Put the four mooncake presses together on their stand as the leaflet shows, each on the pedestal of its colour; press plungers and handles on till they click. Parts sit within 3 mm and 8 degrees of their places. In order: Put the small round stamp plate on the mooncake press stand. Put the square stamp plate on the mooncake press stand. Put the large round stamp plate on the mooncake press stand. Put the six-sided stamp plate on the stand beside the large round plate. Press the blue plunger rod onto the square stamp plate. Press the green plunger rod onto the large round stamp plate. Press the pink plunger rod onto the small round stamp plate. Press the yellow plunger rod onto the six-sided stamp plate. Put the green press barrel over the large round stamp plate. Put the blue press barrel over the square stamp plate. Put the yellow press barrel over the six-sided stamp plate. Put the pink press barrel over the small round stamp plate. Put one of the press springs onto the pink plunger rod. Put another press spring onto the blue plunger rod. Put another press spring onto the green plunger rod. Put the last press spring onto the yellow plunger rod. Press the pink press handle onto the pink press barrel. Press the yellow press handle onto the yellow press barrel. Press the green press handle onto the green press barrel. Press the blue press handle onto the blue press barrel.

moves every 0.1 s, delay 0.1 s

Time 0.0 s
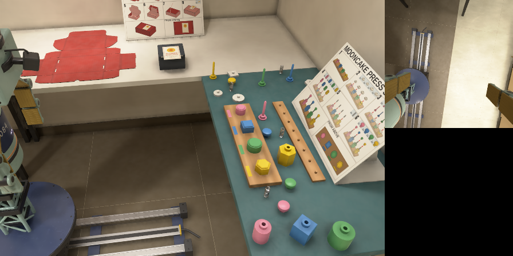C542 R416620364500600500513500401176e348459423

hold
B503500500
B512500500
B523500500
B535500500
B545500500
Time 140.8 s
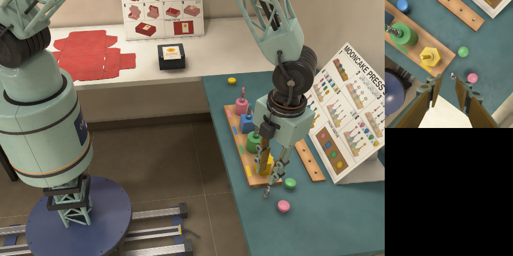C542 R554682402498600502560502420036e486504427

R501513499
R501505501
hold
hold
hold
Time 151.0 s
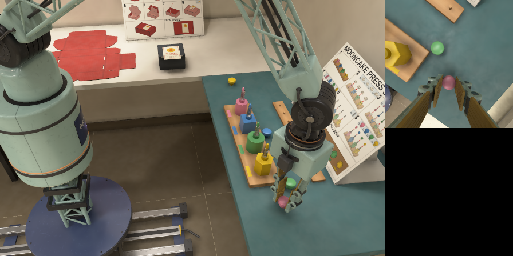C542 R564692389501600500561499420032e494517419

R479472531
R474478538
R471482542
R470486544
R471487545
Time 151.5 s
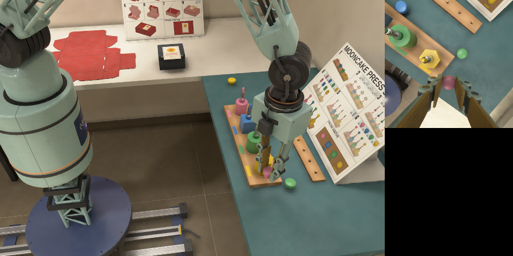C542 R554679404502600499560498420032e483499432

R474488546
R477487548
R481487550
R485487551
R491487552
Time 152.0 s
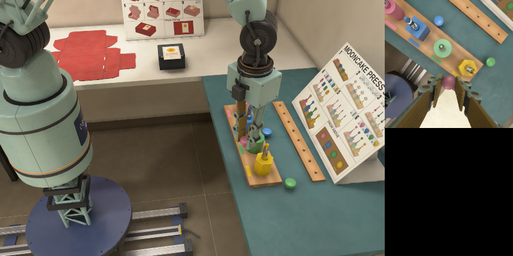C542 R539671431502600498561498420032e475487447

R496487553
R501488554
R506488554
R510488553
R513488552
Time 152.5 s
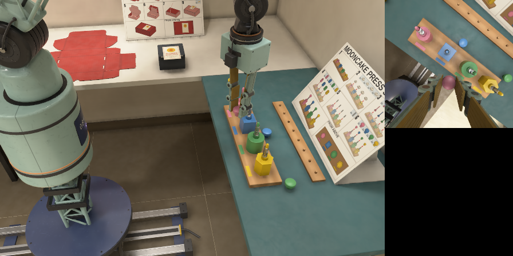C542 R537664460500600498560498420032e470481466

R514489552
R515491552
R514497548
R512502541
R508508528
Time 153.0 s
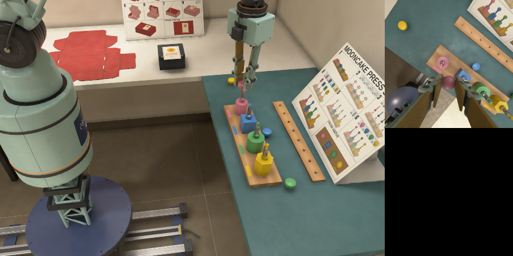C542 R543659487500600498560499420032e470482481

R505510514
R502508505
hold
hold
hold
